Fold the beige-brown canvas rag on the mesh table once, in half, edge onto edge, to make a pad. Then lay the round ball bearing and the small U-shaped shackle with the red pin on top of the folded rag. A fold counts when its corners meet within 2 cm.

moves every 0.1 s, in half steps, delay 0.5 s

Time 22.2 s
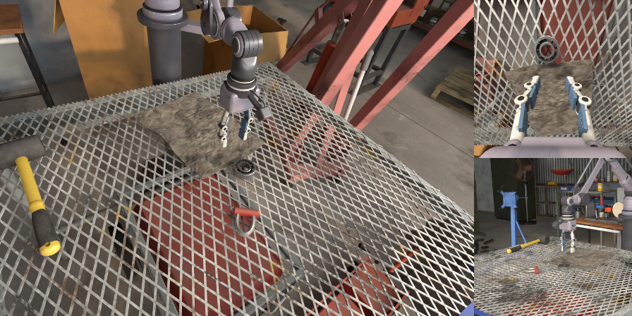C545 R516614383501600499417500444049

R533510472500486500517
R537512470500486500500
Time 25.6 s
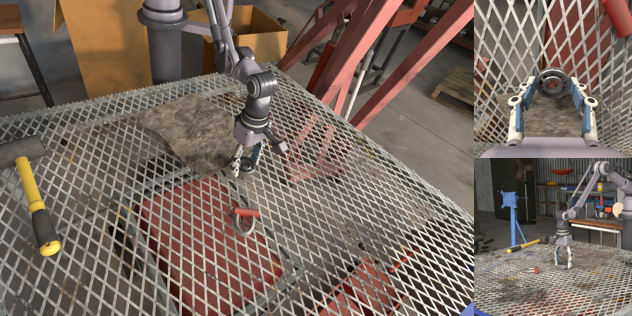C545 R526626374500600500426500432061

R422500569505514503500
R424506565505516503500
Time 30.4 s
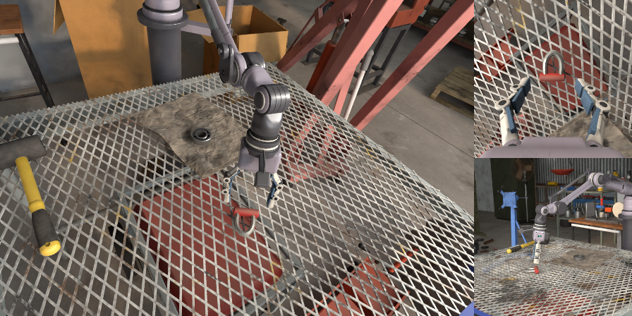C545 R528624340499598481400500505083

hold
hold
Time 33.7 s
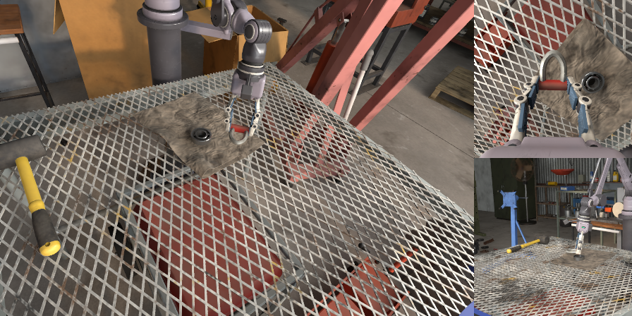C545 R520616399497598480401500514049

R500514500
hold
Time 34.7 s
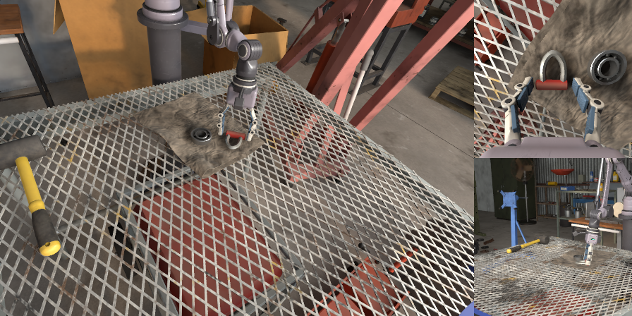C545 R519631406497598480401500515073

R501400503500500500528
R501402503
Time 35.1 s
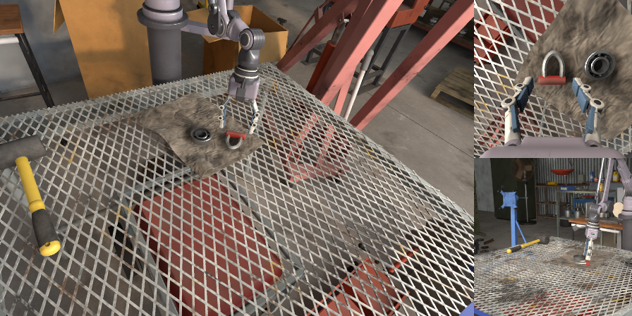C545 R520617406497598481401500515076

R500462500
R501482498
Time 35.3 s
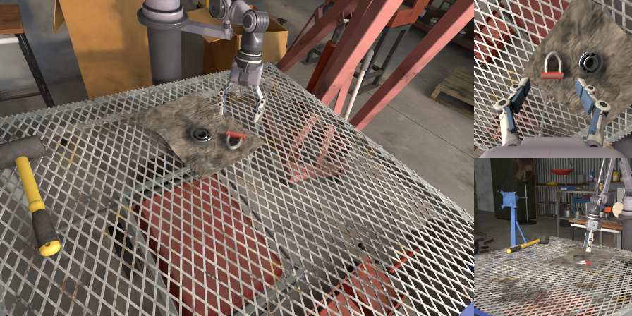C545 R520608407497598481401500515100

hold
hold
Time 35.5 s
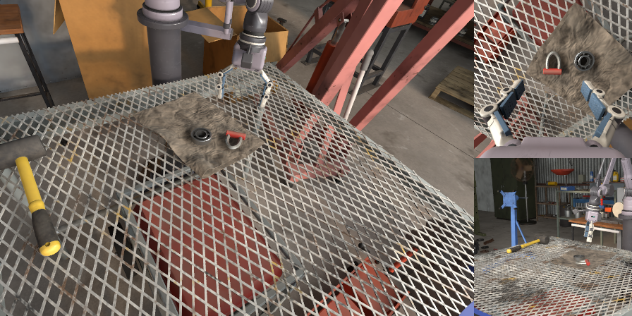C545 R520598407497598481401500515106

hold
hold
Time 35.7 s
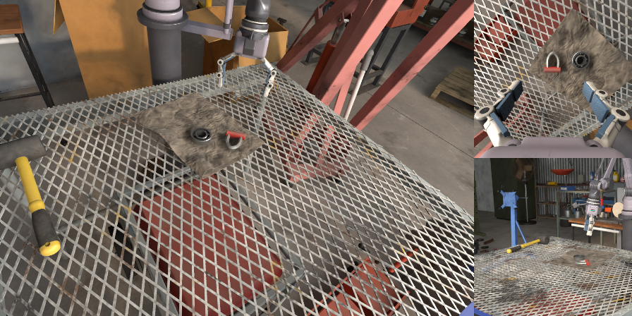C545 R520594407497598481401500515106

hold
hold
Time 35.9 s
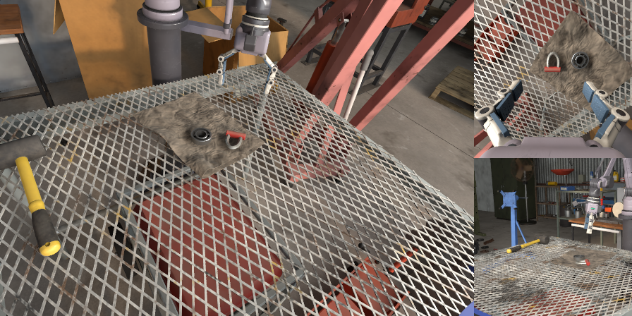C545 R520593407497598481401500515106

hold
hold
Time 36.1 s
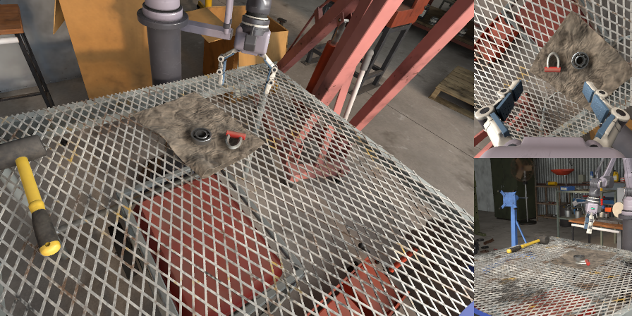C545 R520593407497598481401500515106

hold
hold
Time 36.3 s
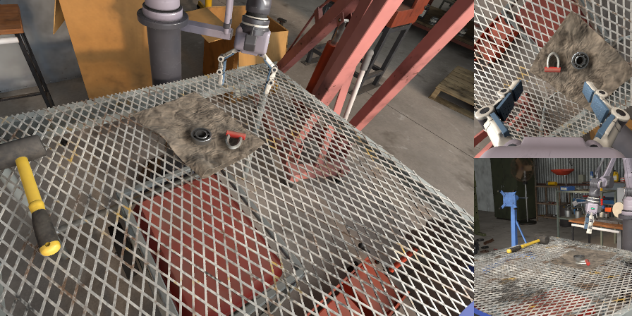C545 R520593407497598481401500515106

hold
hold
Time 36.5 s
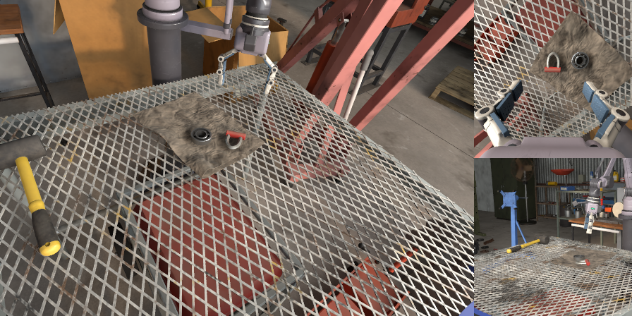C545 R520593407497598481401500515106

hold
hold
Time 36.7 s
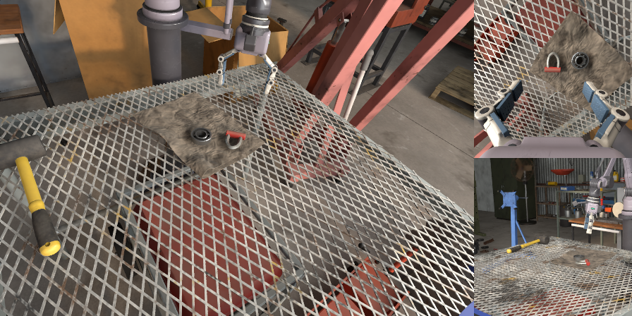C545 R520593407497598481401500515106

done
